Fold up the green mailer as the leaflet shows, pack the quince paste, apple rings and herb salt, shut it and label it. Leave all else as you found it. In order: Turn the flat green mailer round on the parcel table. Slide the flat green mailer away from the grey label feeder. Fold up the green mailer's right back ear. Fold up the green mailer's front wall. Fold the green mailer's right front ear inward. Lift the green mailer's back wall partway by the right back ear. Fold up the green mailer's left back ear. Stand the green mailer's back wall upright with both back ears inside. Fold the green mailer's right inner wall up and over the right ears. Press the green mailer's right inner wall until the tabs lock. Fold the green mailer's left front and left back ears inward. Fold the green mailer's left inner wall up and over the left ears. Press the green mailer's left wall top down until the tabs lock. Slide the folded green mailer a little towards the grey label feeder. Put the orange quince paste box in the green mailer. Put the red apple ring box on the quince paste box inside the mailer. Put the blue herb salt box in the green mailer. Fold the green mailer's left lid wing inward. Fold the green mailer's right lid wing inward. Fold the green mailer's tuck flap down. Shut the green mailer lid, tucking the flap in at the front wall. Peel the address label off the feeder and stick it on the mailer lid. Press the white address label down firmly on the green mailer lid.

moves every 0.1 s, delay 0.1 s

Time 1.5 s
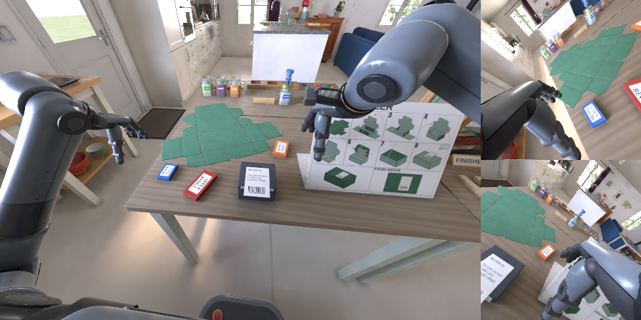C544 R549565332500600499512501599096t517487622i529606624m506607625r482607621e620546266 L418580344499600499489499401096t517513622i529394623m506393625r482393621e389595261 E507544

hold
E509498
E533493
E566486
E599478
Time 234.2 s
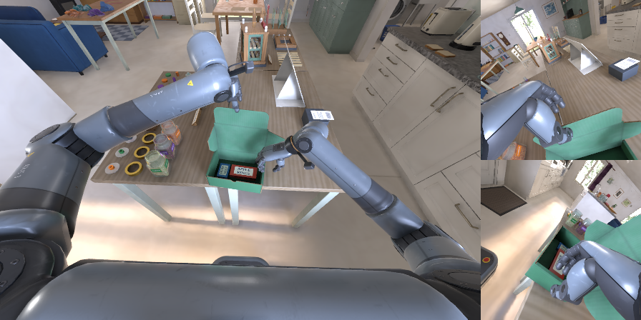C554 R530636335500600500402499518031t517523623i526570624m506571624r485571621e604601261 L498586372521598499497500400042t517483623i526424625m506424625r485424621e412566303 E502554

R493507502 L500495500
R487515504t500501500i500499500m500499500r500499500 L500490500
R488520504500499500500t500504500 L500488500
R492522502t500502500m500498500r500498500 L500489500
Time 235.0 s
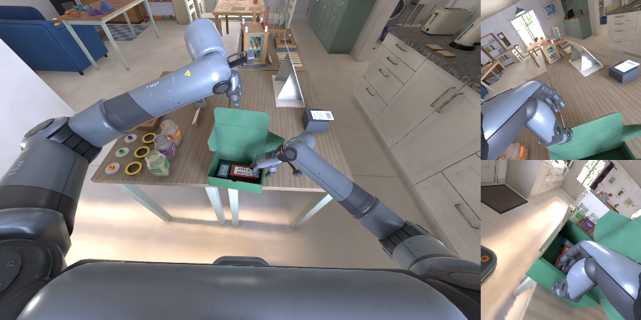C554 R525650336500600500401500517020t517531623i525567624m506568624r486567621e599605262 L498581372521598500498500400042t517483623i526424625m506424625r485424621e412563304 E502554

Rt500500501i500498501m500497501r500495500
Rt500503500i500497500m500496500r500495500
Rt500505500i500496500m500495500r500495500 L500500499
Ri500496500m500495500r500495500
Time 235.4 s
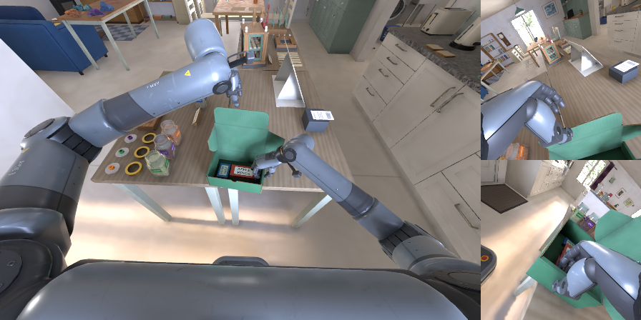C554 R525651336500600500401500517015t517532624i525564624m506563624r486561621e599605261 L498581372521598499498500400042t517483623i526424625m506424625r485424621e412563304 E502554

Rt500499500i500496500m500495500r500495500
Ri500496500m500495500r500495500
Ri500496500m500495500r500500499
Ri500496500m500495500r500501500
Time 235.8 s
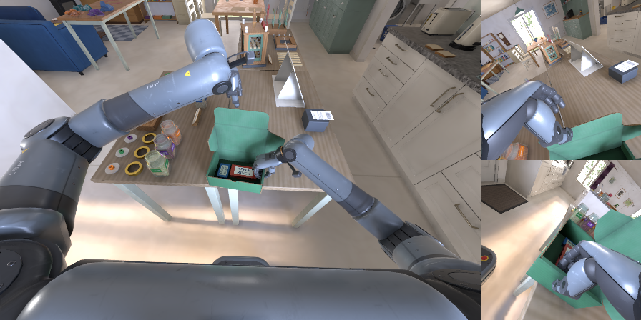C554 R525651336500600500401499517009t517531624i525558625m506556625r487556621e599605261 L498581372521598499497500400042t517483623i526424625m506424625r485424621e412564304 E502554

Ri500495500m500497500
Ri500495500m500500499
Rt500503499m500498499
Rt501516496i500494497m500495498r500498499
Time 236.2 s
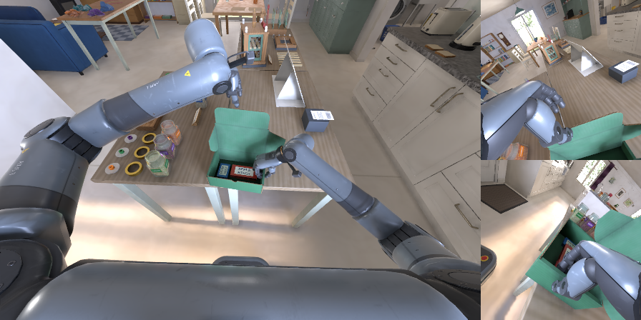C554 R525650336499600500401499517008t517530624i524554625m506555625r487557621e599605262 L498581372521598499498500400042t517483623i526424625m506424625r485424621e412564304 E502554

Rt503527490i499489494m500492497r500496498
R500500501t504534485i499484492m500490495r500495498
R501499505500499500500t504531486r500497499 L500500500
R502499509500498500500m500489494
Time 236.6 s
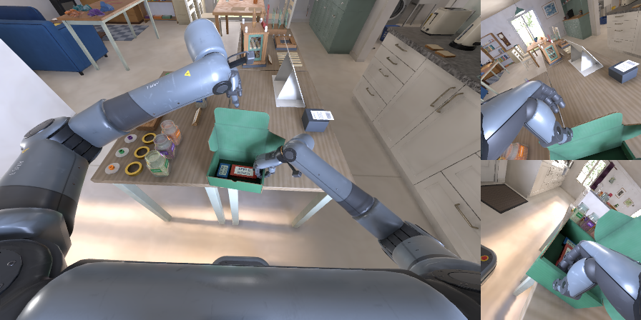C554 R526651337500600500401499517003t516534623i524554624m506554625r487555620e599605262 L498581372521598499498500400042t517483623i526424625m506424625r485424621e412564304 E502554

R504499514500497500500i499483492
R506500518500496500500
R507499520500496499500
R506499520500496499500
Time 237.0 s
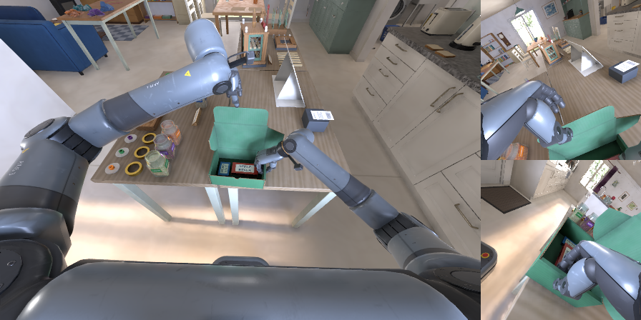C554 R528650344500600500401500511003t516534623i524554624m506554625r487556620e597603268 L498581372521598499498500400042t517483623i526424625m506424625r485424621e412564304 E502554

R505500520500496500500
R505500518500496500500
R505499515500497500500
R504499512500498500500t504524491i499488495m500491496
